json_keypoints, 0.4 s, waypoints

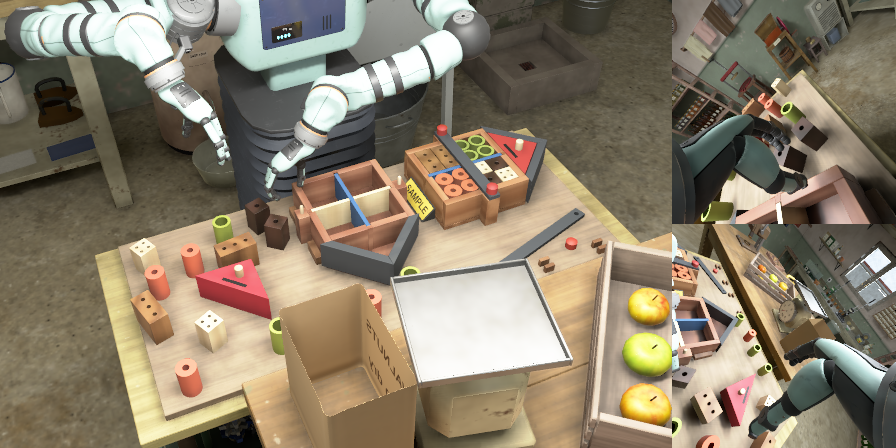R 454 -308 333, 0 1 -100, 91 41 0, 81, tips 13 -10 103, 18 89 104, 3 90 105. L 375 -154 117, -2 0 -100, -21 98 0, 44, tips 12 -11 105, 20 -68 105, 6 -68 105. Base. Camera 1480 -458 1107, -68 25 -69, 38 93 -4
{"right": {"points": [454.6, -308.9, 452.7, 408.4, -329.0, 332.8, 500.1, -287.6, 332.7], "thumb": [12.6, -10.3, 103.3], "index": [17.8, 89.0, 104.3], "middle": [3.4, 89.6, 105.3]}, "left": {"points": [377.2, -153.1, 236.7, 367.8, -122.7, 116.7, 381.3, -184.8, 116.7], "thumb": [12.2, -11.5, 104.8], "index": [19.9, -67.5, 105.2], "middle": [5.6, -67.8, 105.4]}, "base": [0.0, 0.0, 0.000]}

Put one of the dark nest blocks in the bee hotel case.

{"right": {"points": [481.1, -344.0, 384.8, 441.5, -374.9, 264.7, 520.9, -313.2, 264.8]}, "left": {"points": [357.4, -215.9, 226.5, 347.0, -184.4, 106.5, 366.5, -247.4, 106.4], "thumb": [12.4, -10.1, 104.9], "index": [19.9, -68.6, 105.2], "middle": [5.5, -68.7, 105.3]}, "base": [0.0, -0.1, 0.000]}
